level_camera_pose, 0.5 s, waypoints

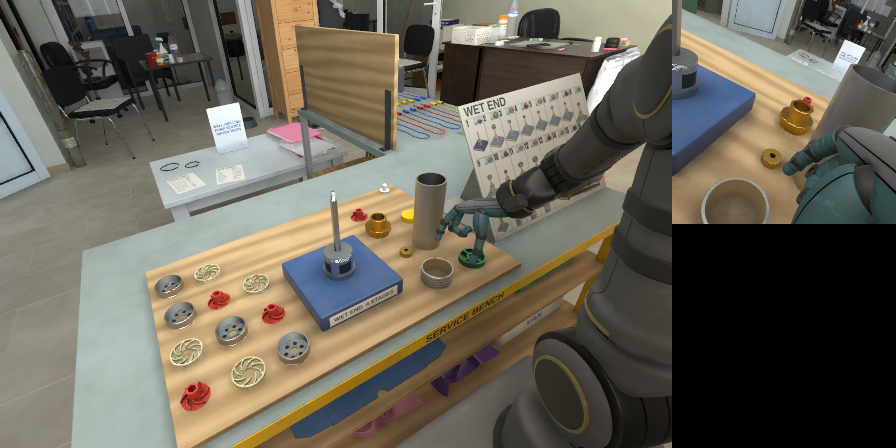R 189 408 514, -37 91 -21, -50 0 87, 48, tips 13 -2 104, 13 81 105, 5 36 63. Base. Camera 1273, -4 56 83, 100 7 0
R547602379463591479450500587048t500500500i500500500m500500500 B500500500

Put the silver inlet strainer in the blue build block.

R540614378463591479450500587048
